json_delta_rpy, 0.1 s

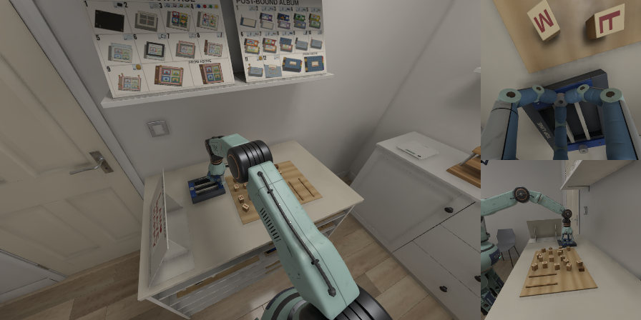R 660 53 32, 1 0 -100, -65 76 0, 15, tips 0 -16 132, 14 7 131, -14 8 131. Base. Camera 47 177 722, 70 -29 -65, -39 -92 0

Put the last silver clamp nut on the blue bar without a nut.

{"arm": {"rotation": {"roll": 0.1, "pitch": 0.2, "yaw": -12.8}, "grip": 0.00}}
